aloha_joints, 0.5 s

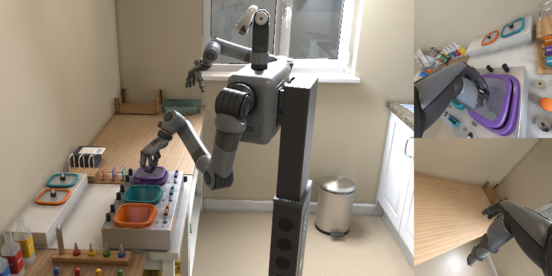R joints -9 85 23 108 -115 77 -138, 500 -446 1199, 1 0 -100, 88 -48 1, 96, tips 17 -13 122, 29 106 123, 6 107 125, -18 107 121. L joints 7 -2 -39 103 -38 -114 89, 462 105 992, 1 3 -100, -46 -89 -3, 12, tips 17 -34 122, 25 -62 124, 6 -63 124, -14 -42 56. Torso joints 802. Base. Camera -369 1534 1767, 35 -86 -36, -93 -38 1
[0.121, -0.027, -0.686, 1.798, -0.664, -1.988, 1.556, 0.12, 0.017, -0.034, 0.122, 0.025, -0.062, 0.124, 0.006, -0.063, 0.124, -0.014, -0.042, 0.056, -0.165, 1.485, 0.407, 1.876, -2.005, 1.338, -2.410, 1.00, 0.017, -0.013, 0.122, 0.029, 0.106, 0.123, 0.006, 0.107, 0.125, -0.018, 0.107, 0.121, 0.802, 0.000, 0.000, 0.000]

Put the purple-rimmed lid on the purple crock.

[0.111, -0.026, -0.691, 1.764, -0.667, -1.961, 1.583, 0.00, 0.017, -0.038, 0.121, 0.025, -0.060, 0.123, 0.006, -0.061, 0.123, -0.013, -0.042, 0.057, -0.164, 1.485, 0.406, 1.875, -2.004, 1.337, -2.410, 1.00, 0.017, -0.013, 0.122, 0.029, 0.106, 0.124, 0.006, 0.107, 0.125, -0.018, 0.107, 0.121, 0.803, 0.000, 0.000, 0.000]
